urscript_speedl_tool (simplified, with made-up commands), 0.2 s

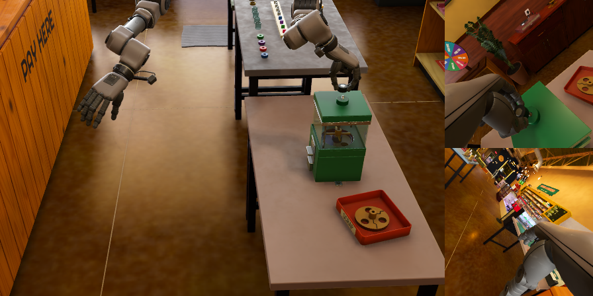R -358 894 1398, -36 90 -24, -35 -37 -86, 96, tips 15 -12 123, 26 105 124, 5 106 125, -16 106 122, -40 102 103. L 368 862 1531, 0 100 1, -100 0 4, 21, tips 15 -28 124, 22 -63 125, 5 -64 125, -12 -43 56, -28 -40 51. Base. Camera 1179, 0 58 81, 100 1 0

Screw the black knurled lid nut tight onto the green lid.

right: speedl(in_tool([0.000, 0.000, 0.000, 0.00, 0.00, 0.00]), a=5)
right: rq_move(0)
right: set_thumb([0.000, 0.000, 0.000])
right: set_index([0.000, 0.000, 0.000])
right: set_middle([0.000, 0.000, 0.000])
right: set_ring([0.000, 0.000, 0.000])
right: set_little([0.000, 0.000, 0.000])
left: speedl(in_tool([0.029, -0.009, 0.019, 0.00, 0.01, -0.03]), a=5)
left: rq_move(239)
left: set_thumb([0.000, 0.000, 0.000])
left: set_index([0.000, 0.000, 0.000])
left: set_middle([0.000, 0.000, 0.000])
left: set_ring([0.000, 0.000, 0.000])
left: set_little([0.000, 0.000, 0.000])
set_base([0.000, 0.000, 0.00])
